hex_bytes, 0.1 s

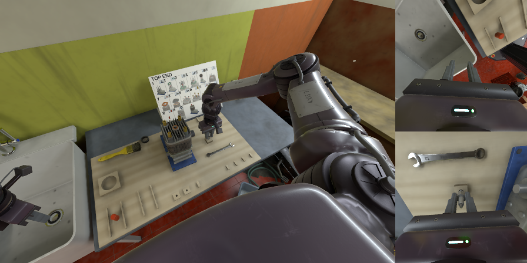R 64 660 483, 0 100 0, -89 0 -45, 20. L -491 528 72, -1 100 -5, 97 0 -24, 30. Base. Head -28 52. Camera 1500, 0 79 61, 100 0 0

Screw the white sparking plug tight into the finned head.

8047F370480180778FFFF800800800800800800BA2800800800800800
